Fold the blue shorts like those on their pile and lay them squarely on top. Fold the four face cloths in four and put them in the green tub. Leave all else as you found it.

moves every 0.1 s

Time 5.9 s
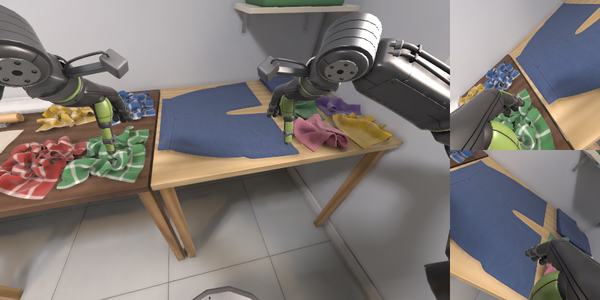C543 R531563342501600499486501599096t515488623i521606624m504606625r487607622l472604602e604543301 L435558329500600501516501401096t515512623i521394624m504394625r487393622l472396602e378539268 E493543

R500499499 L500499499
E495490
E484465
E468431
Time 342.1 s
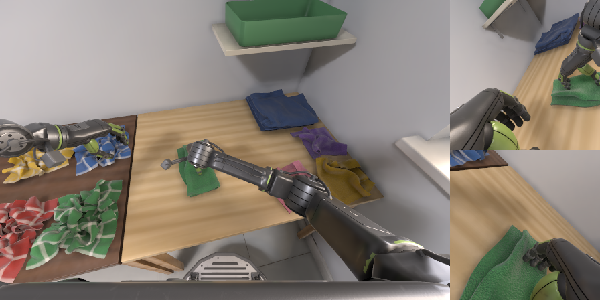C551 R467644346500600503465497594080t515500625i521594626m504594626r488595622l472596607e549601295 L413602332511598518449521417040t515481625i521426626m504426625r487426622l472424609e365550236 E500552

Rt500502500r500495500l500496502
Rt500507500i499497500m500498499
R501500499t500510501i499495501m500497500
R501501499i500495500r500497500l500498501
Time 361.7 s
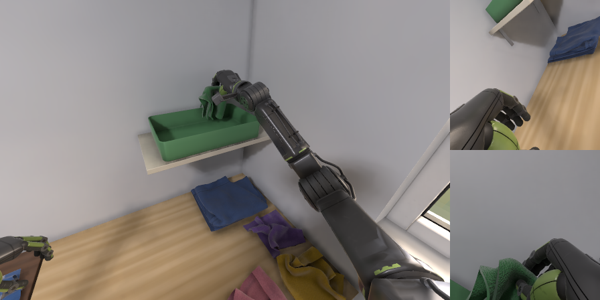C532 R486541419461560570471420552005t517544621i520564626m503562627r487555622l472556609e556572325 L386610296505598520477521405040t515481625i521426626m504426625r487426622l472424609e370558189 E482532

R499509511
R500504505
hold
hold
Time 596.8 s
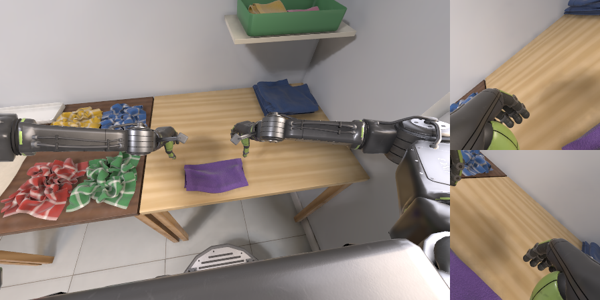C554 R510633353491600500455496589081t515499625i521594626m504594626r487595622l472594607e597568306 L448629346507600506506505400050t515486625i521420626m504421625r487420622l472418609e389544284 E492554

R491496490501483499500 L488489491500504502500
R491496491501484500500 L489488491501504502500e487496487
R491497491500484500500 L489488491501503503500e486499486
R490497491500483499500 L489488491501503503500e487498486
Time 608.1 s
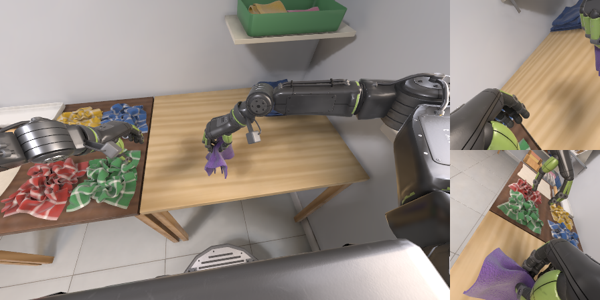C554 R492613335498600499400498505009t516540622i520565626m504563626r488557622l472558609e588548315 L427604327502599511481511402050t515486625i521420626m504421625r487420622l472418609e368539247 E492554

R514466508499513498500
R515467508499514498500
R516467510500514499500r500498499
R518468510499513499500
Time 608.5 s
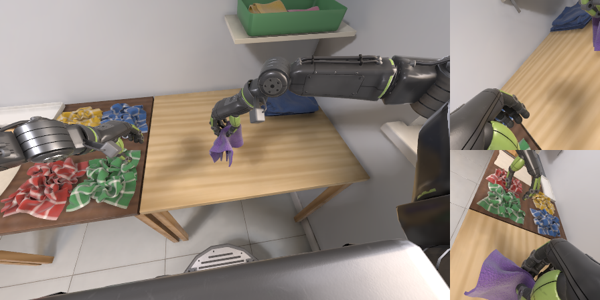C554 R498598339501600499403501526009t514539622i520564626m504563626r487558622l472558609e593539312 L427603327502599511481511402050t515486625i521420626m504421625r487420622l472418609e368539247 E492554

R518468511499513498500
R519468511499513498500e508480491
R519468511500513498500
R519468511500514498500
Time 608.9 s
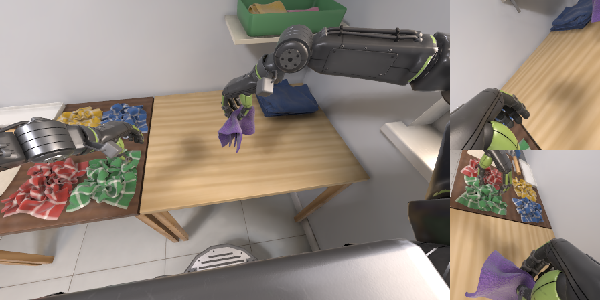C554 R506585345503600497410504544009t512539622i521563626m504563626r487558622l472558609e597532308 L427604327502599511481511402050t515486625i521420626m504421625r487420622l472418609e368539247 E492554

R518469511499514498500
R518469511499513498500t506523490r500497499
R518469511499513498500l500499500
R517469511498513498500
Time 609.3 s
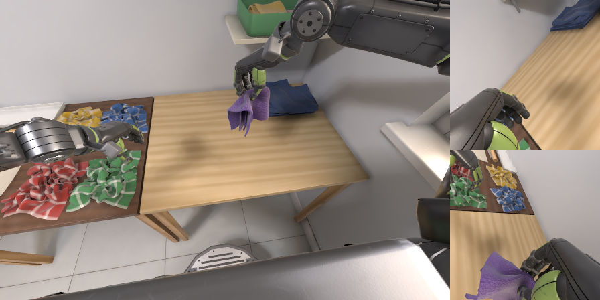C554 R514572350505600495421507561009t511539622i521563625m504563626r487558623l472558609e599526304 L427604327502599511481511402050t515486625i521420626m504421625r487420622l472418609e368539247 E492554

R517469510498513498500
R518470510498513498500i500483494e498484495
R519470511498514498500e497483495
R518470512498514499500i499483494m501488496r501494498e496487497
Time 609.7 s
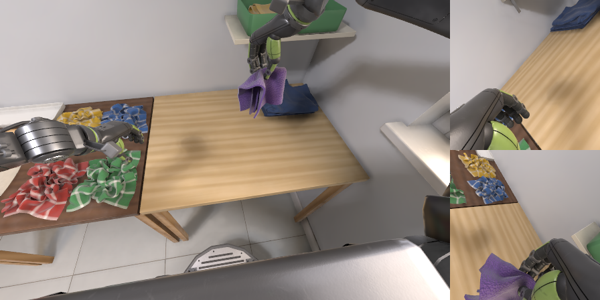C554 R521559355507599490436512576009t510538622i522561625m504563626r487558623l472557609e599520302 L427604327502599511481511402050t515486625i521420626m504421625r487420622l472418609e368539247 E492554

R518470512498513499500e494487498
R519471512498513498500t508524490
R520471511498513498500m500488495r501494498l500499500
R520471511498513498500t509525489i499484494
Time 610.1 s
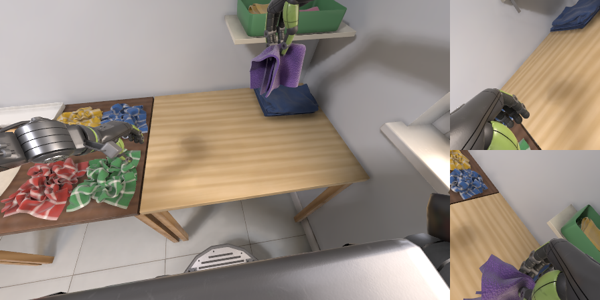C554 R529546361506599486452516586009t509538622i521560625m505562626r487557622l472557609e597514301 L427604327502599511481511402050t515486625i521420626m504421625r487420622l472418609e368539247 E492554

R519472511498513498500i499484494
R516477510498511498500
R512484507499508499500
R507491503t510526489
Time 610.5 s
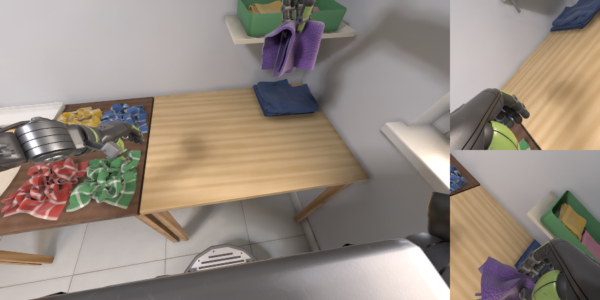C554 R536537365506598482467519592008t508537622i522559625m504562626r488557622l472556609e593510301 L427604327502599511481511402050t515486625i521420626m504421625r487420622l472418609e368539247 E492554

Rm500488495
Rl501499500
R500499498500501499500i498484494
hold
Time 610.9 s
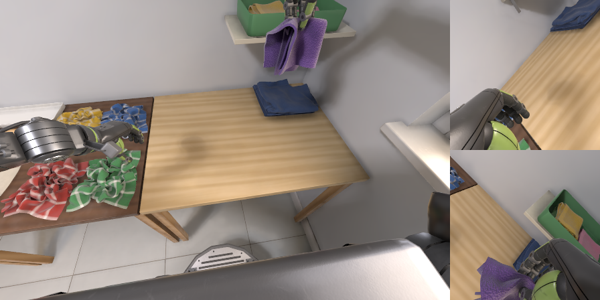C554 R536536366506598482468519593008t508537622i522559625m504562626r488557622l473555609e593510301 L427604327502599511481511402050t515486625i521420626m504421625r487420622l472418609e367539247 E492554

hold
Rt510527489
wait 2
R500499499m501488495
hold
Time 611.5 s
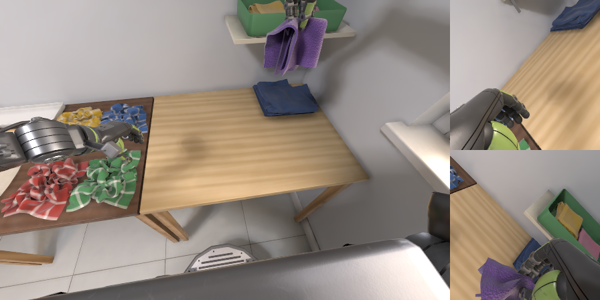C554 R536536366506598482468519593008t507537623i521559626m504562626r488557622l473555609e593510301 L427604327502599511481511402050t515486625i521420626m504421625r487420622l472418609e368539247 E492554

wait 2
E498496
E490477
E477449
E466426
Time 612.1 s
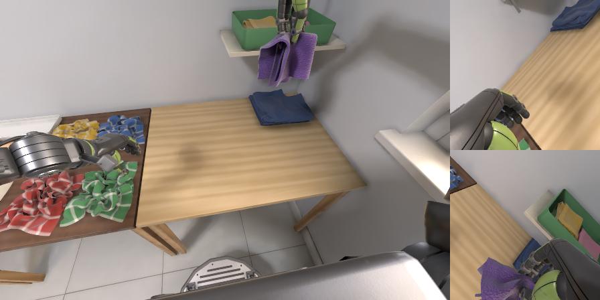C549 R531538366507598482465519592008t508537623i521559626m505562626r488557622l473555609e590511303 L424605323502599511485511402050t515486625i521420626m504421625r487420622l472418609e367541240 E490549

E464421
E472439
hold
hold
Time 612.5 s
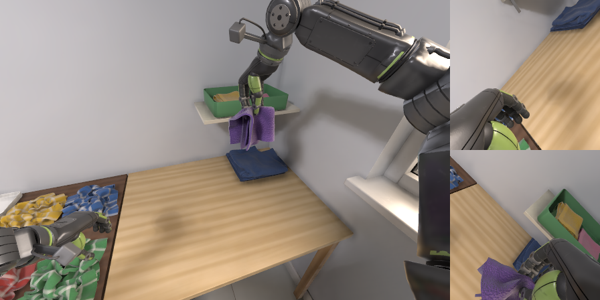C533 R513544365509598483453519586008t508537623i521559626m505562626r488557622l473555609e580517311 L412612309500599511497511401050t515486625i521420626m504421625r487420622l472418609e367547220 E482533

hold
hold
hold
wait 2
B502500499
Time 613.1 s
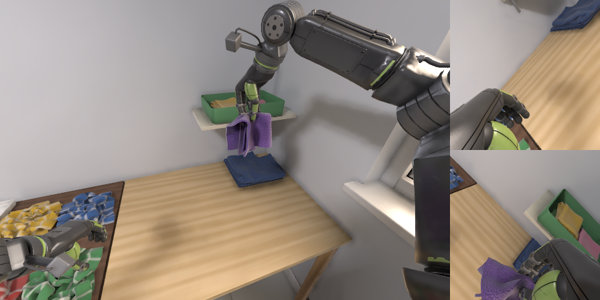C532 R512544365509598483453519586008t508537623i521559626m505562626r488557622l473555609e579518311 L412612308500599511498511401050t515486625i521420626m504421625r487420622l472418609e367547219 E482532

B509498496
B518496491
B526495486
B534493482
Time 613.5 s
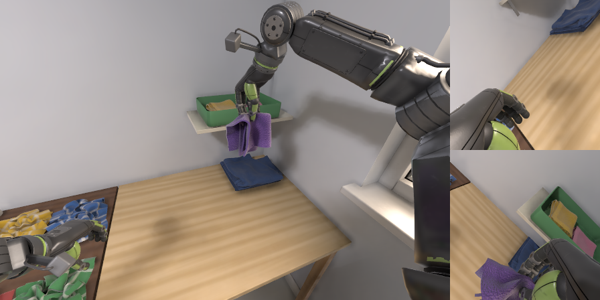C531 R512544366509598484453519586008t507537623i521559626m505562626r488557622l473555609e578518311 L411612309500599511498511401050t515486625i521420626m504421625r487420622l472418609e367547218 E482532

B541492480
B546491477
Rl500499500 B550490474
B553488473
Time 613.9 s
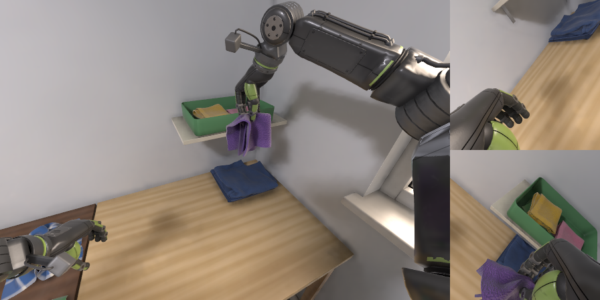C532 R512544365510598483453519586008t507537623i521558625m505562626r488557623l473555609e579518309 L412612308500599511498511401050t515486625i521420626m504421625r487420622l472418609e368547215 E482532

B554488473
B553489473
R502499498m500487495 B551490473
B547490475
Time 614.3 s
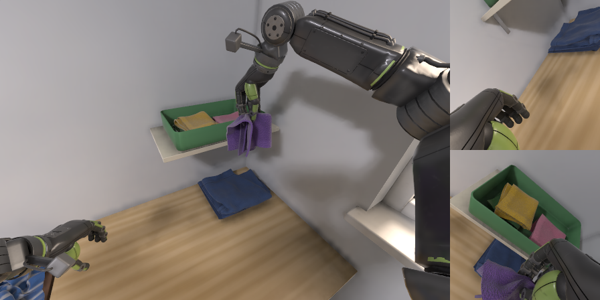C532 R512545365509598483453519586008t506537623i521558625m505561627r488557623l473554609e579518308 L412612308500599511498511401050t515486625i521420626m504421625r487420622l472418609e368547214 E482532

Ri499484494 B543491478
Rt512528489 B537492482
B530494485
Rt512529488 B522496489
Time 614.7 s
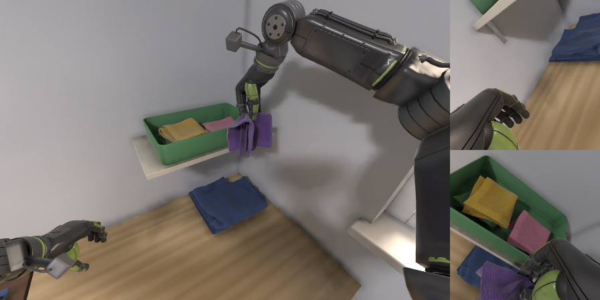C532 R512545364509598483453519586007t506537623i521557626m505561627r488557623l473554609e579518309 L412612307500599511498511401050t515486625i521420626m504421625r487420622l472418609e367547215 E482532

Ri499484493m500487494l500499500 B514498493
hold
hold
hold
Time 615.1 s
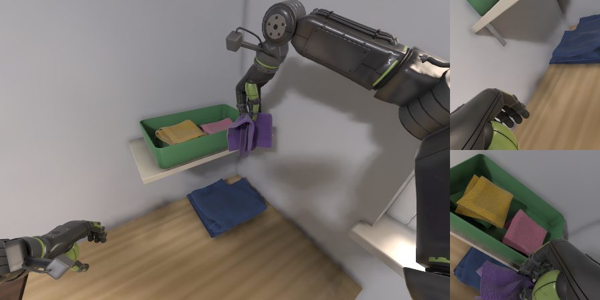C532 R513544364509598483453519586007t506537623i521557626m505561627r488557623l473553609e580518311 L412612307500599511498511401050t515486625i521420626m504421625r487420622l472418609e367547218 E482532

hold
hold
hold
hold
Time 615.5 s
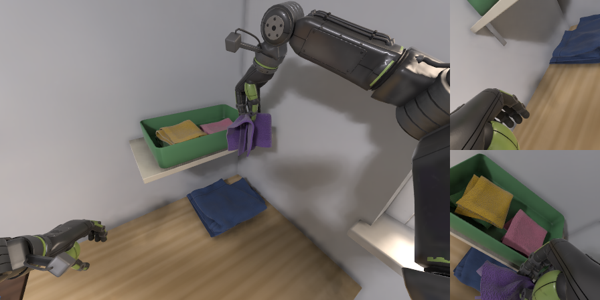C532 R512545365509598483453519586007t506537623i521557626m505561627r488557623l473553609e579518311 L412612308500599511498511401050t515486625i521420626m504421625r487420622l472418609e367547219 E482532

hold
hold
hold
hold
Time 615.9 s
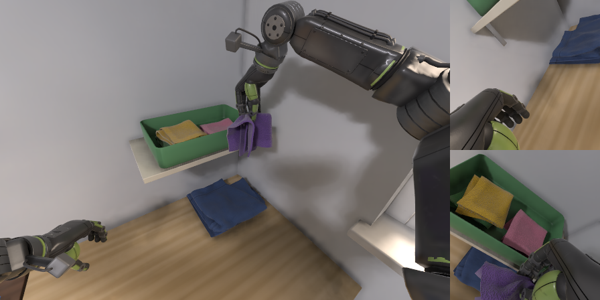C532 R512544365509598483453519586007t506537623i521557626m505561627r488557623l473553609e579518311 L412612308500599511498511401050t515486625i521420626m504421625r487420622l472418609e367547219 E482532

hold
hold
hold
hold
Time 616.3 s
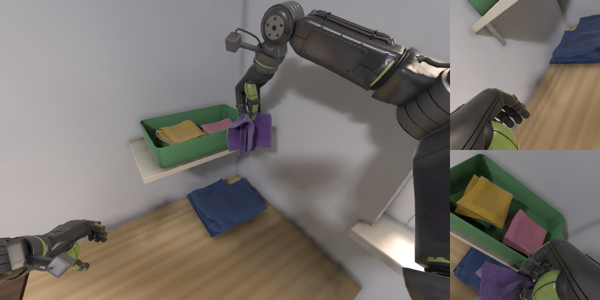C532 R512544365509598483453519586007t506537623i521557626m505561627r488557623l473553609e579518311 L412612308500599511498511401050t515486625i521420626m504421625r487420622l472418609e367547219 E482532

R499500502
R496501506501501500500
R493503511501502501500
R492503514502503501500
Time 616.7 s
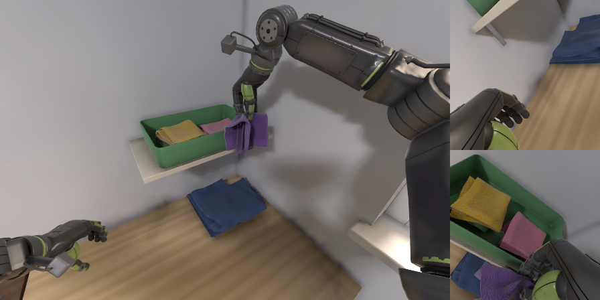C532 R510546369508598484454518587007t506537623i521557626m505561627r488557623l473553609e577518312 L412612308500599511498511401050t515486625i521420626m504421625r487420622l472418609e367547219 E482532

R491503515502503501500
R491502515502503501500
R492502515503502501500
R492502515503501501500
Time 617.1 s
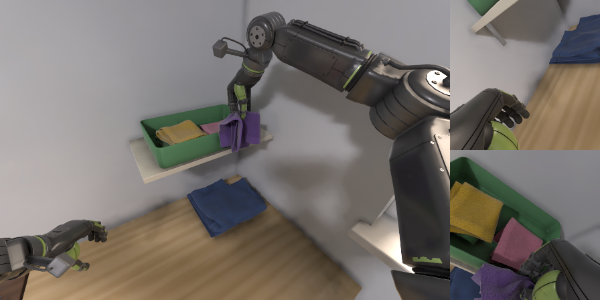C532 R505547376507599487456515589007t506537623i521557626m505561627r487557623l473553609e571519315 L412612308500599511498511401050t515486625i521420626m504421625r487420622l472418609e367547219 E482532

R493502516503501501500
R494501516503501502500
R493502516503500502500
R493502516503500501500e486501504
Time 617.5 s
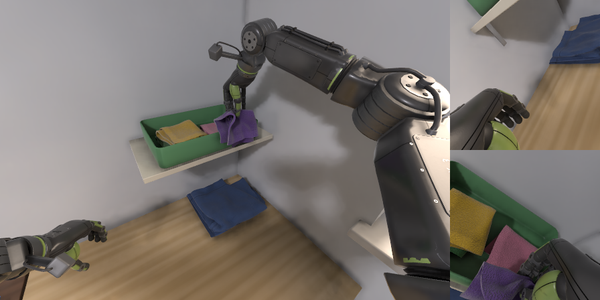C532 R502549384505599490456511589007t506538623i521557626m504561627r487558623l473553609e566521317 L412612308500599511498511401050t515486625i521420626m504421625r487420622l472418609e367547219 E482532

R493502516504500501500e486501504
R493502516e485503504
R493503516503501501500
R494503517503500502500
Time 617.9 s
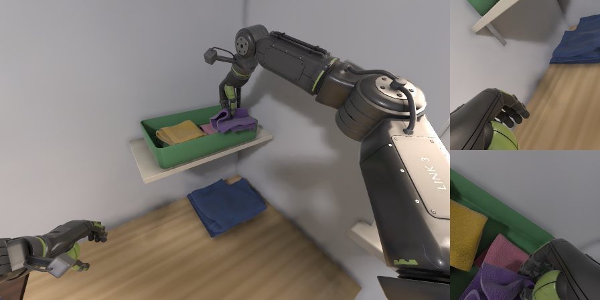C532 R498550391503600494456507590007t506538623i521557626m504561627r487558623l473553609e559521319 L412612308500599511498511401050t515486625i521420626m504421625r487420622l472418609e367547219 E482532

R494505516503500502500
R494505515503500502500
R494505515504500501500
R494506514504501501500m500486494
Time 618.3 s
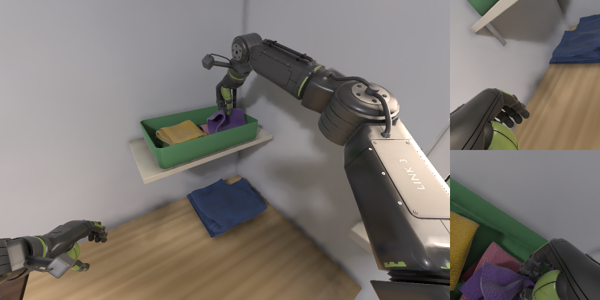C532 R495553399501600498456502590007t506538623i521557626m504561627r487558623l473553609e553525321 L412612308500599511498511401050t515486625i521420626m504421625r487420622l472418609e367547218 E482532

R494508513503501502500
R494509513503500502500
R495511512503500501500
R496512511
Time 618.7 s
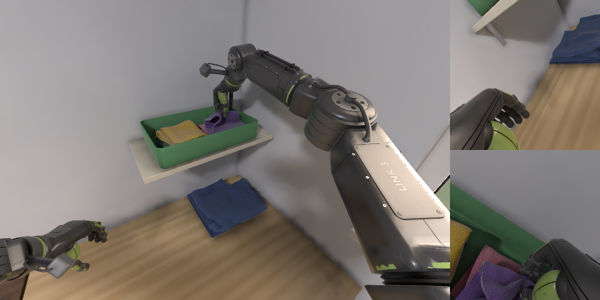C532 R491558405499600501456498590007t506538623i521557626m504561627r487558623l473553609e548528322 L412612308500599511498511401050t515486625i521420626m504421625r487420622l472418609e367547218 E482532

R498511508502501501500
R499508504
R501504501
hold
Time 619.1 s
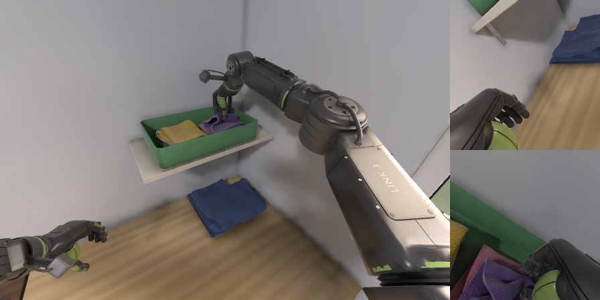C532 R491561407499600503456497590006t506538623i521557626m504561627r487558623l473553609e546531323 L412612308500599511498511401050t515486625i521420626m504421625r487420622l472418609e367547218 E482532

hold
R500499500
R500499501501500501500t511517494i499492496m500493496r500499498l498506501
R499499501t510496500i499507499m500505498r500510499l498514501
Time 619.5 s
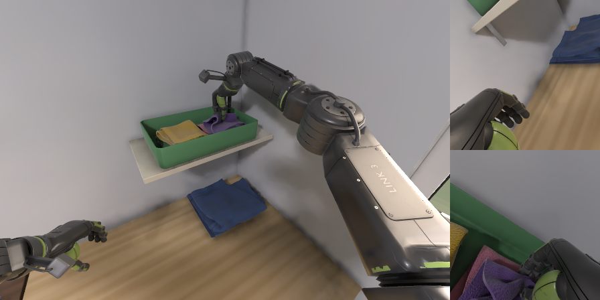C532 R490561407498600503456496590008t506538623i521559626m504562627r487559623l472556610e545531323 L412612308500599511498511401050t515486625i521420626m504421625r487420622l472418609e367547218 E482532

R500498501t509481502i499514500m500514499r500515499l499522500
R499498501502499500500t509479502i500517500m500513498r501512499l501519499
R499498501t505480501i500515500m500511499r500510499
R500498501501500501500t501492500i500506500m500504499l501505499
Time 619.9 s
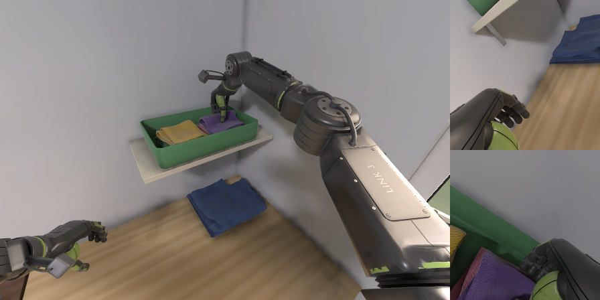C532 R489561409498600505455495589046t516516624i521577625m504576625r488574621l472577609e543531323 L412612308500599511498511401050t515486625i521420626m504421625r487420622l472418609e367547218 E482532

R500498500t500499500m500501500r500503500
R500498500501500500500t499502500i500498500m500499500
R500498501501500500500
R499498501501500501500
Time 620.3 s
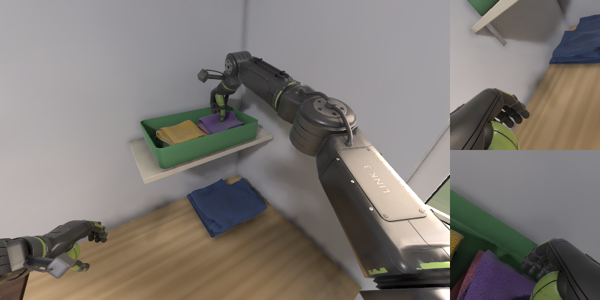C532 R488560410497600506456494589044t515517624i521576625m504576625r488576621l472578609e541531323 L412612308500599511498511401050t515486625i521420626m504421625r487420622l472418609e367547218 E482532

R499498500
R500498501501499500500
R500498501501499500500
R500499500501500501500
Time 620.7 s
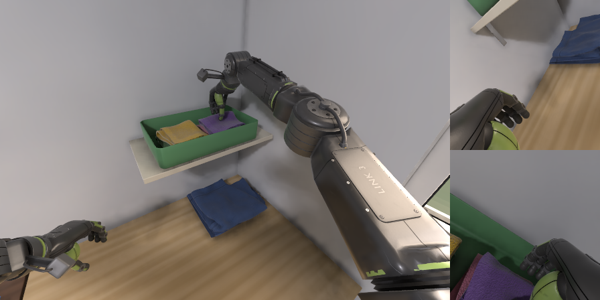C532 R487560411497600507455492589044t515517624i521576625m504576625r488576621l472578609e539532323 L412612308500599511498511401050t515486625i521420626m504421625r487420622l472418609e367547218 E482532

R500499500
R501499500501500500500
R501499498
hold
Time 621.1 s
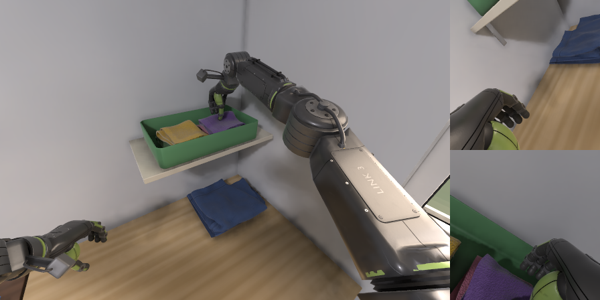C532 R487560411496600508455491589044t515517624i521576625m504576625r488576621l472578609e538532323 L412612308500599511498511401050t515486625i521420626m504421625r487420622l472418609e367547218 E482532

hold
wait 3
R503499497
hold
hold
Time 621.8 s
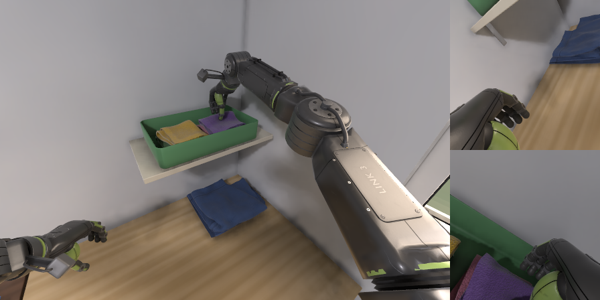C532 R487559411496600508455491589044t515517624i521576625m504576625r488576621l472578609e539532323 L412612308500599511498511401050t515486625i521420626m504421625r487420622l472418609e367547218 E482532

hold
R501495497
R502489496
R504485493501499501500
